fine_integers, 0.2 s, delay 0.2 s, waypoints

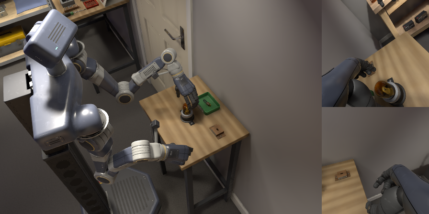R 379 -262 171, 33 47 -82, 82 -57 0, 20, tips 15 23 124, 15 72 125, 7 43 74, -10 40 66, -22 39 59. L 503 5 124, 3 -2 -100, -21 98 -3, 90, tips 15 6 125, 21 -99 126, 4 -99 125, -13 -99 122, -28 -98 106. Base. Camera 171 -856 1197, 15 63 -76, 93 -35 -10
37876,-26218,17079,-24387,-12788,-7722,2001,1526,2252,12413,1484,7200,12533,669,4305,7406,-989,3987,6580,-2165,3896,5904,50320,514,12411,-3357,30934,-345,8996,1490,566,12460,2068,-9941,12563,376,-9918,12502,-1289,-9918,12195,-2773,-9770,10580,0,0,0

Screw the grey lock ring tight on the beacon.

37851,-26207,17074,-24408,-12808,-7735,2032,1518,2288,12413,1448,7273,12505,664,4350,7351,-991,3991,6595,-2119,3918,5885,45425,4519,15411,-5583,28737,-2485,9018,1502,543,12470,2050,-9898,12557,382,-9923,12497,-1283,-9938,12192,-2802,-9976,10541,-33,7,2
